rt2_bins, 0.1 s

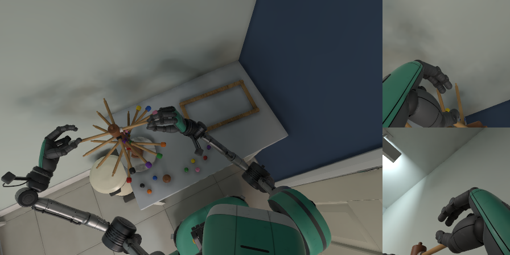R 551 73 374, 25 93 26, 10 -30 95, 14, tips 15 32 125, 24 61 125, 6 61 125, -10 42 61, -22 39 59. L 630 310 382, 10 -99 -4, -99 -11 12, 35, tips 15 -22 124, 23 -72 125, 7 -72 125, -10 -41 61, -21 -39 59. Base. Camera 251 67 1079, 31 -14 -94, -45 -89 -1

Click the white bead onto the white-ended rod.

0 127 125 128 128 128 128 219 128 128 128 128 128 128 128 128 128 128 128 128 128 128 128 129 131 128 128 128 128 161 128 128 128 128 128 128 128 128 128 128 128 128 128 128 128 128 128 128
